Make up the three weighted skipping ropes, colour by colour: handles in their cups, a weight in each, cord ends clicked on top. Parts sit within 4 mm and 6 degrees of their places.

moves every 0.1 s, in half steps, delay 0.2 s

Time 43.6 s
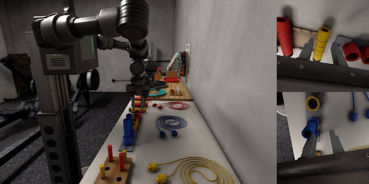C516 R502580443498600504595500532033e499481387 L510608532483598502485500401042e508503577

R537526504504410502500e509502525
R535528505504408502500
R537526504504410502500
R535528505502412503500
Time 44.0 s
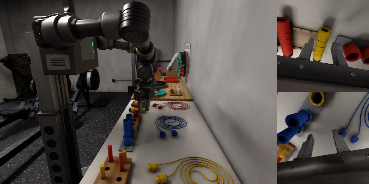C516 R509586444493600505559500581046e501483392 L510607532483598502485500401042e508503577

R534530504502410503500
R534530504500408504500e515498563
R535530501500410504500e512510558
R536530503499410503500e510528550
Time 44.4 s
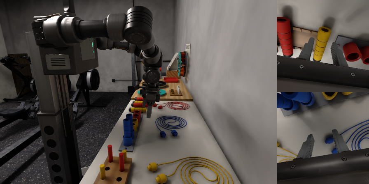C516 R516591445488599500501500600046e503484401 L510608532483598502485500401042e508503577

R533530502498410504500e507536549
R535532501498410504500e506538552
R535532501498410504500e504542548
R532536500498410504500e500538544
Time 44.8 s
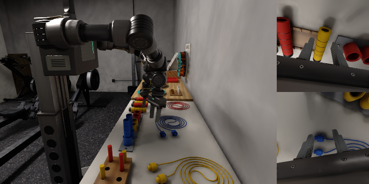C516 R522597445487599492449500586046e505488409 L510608532483598502485500401042e508504577

R533536502497410502500e498538540
R533534502496412500500e496538534
R528532500496416500500e497536527
R522528502496426500500e494524517
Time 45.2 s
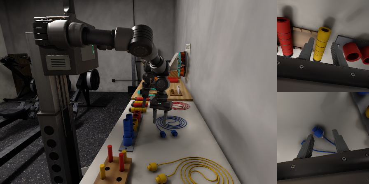C516 R530605445494598483406500534046e505498420 L510608532483598502485500401042e508504577

R514522501497444499500e497516511
R507516501497462499500e497516502
R503506498499482498500
hold
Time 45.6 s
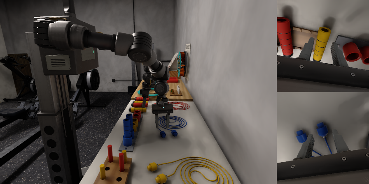C516 R533609446501598479400500493046e504502423 L510608532483598502485500401042e508503577

hold
hold
R500524500
R500546500
R498556501
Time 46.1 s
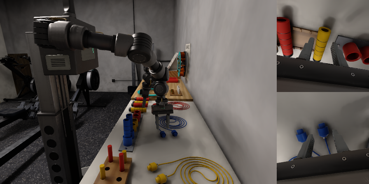C516 R534610445502598479400500491046e504504423 L510608532483598502485500401042e508503577

R500544500500500500460e489546509
R501526502500500500460e491532505
R500510500500500500460e496516500
hold
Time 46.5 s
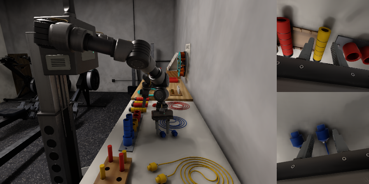C516 R534619445502598479400500491040e502511425 L510608532483598502485500401042e508503577

R500498500
R500486500e502494487
R499470498502500499500e505488472
R490456499511506496500e507474436
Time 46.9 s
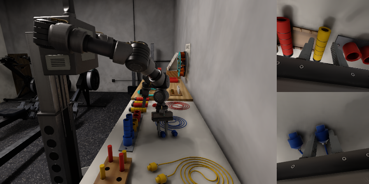C516 R533620445502598479400500491029e502512424 L510608532483598502485500401042e508503577

R480448497521512493500e504466401
R469444497535518485500e494468363
R461440499546524481500e475472335
R453438499553528479500
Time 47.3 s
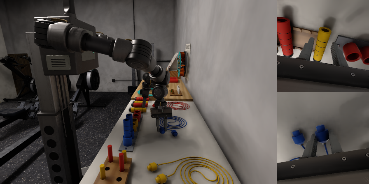C516 R531611446505599488400505496029e502506406 L510608532483598502485500401042e508503577

R452436500556530477500
R447438500556530477500
R447438500556528477500
R446438498556528477500
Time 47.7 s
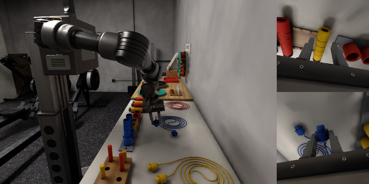C516 R522599445522595520404518519029e491505374 L510608532483598502485500401042e508503577

R447438496554528478500
R446442494552528478500
R449446495550526479500
R449450495548526480500
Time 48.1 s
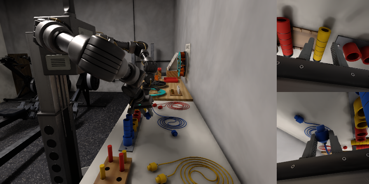C516 R512586445542578546413521544029e468513350 L510608532483598502485500401042e508503577

R450452494548524480500
R451456491545524479500
R451460491544524477500
R451468491544524480500e415562500
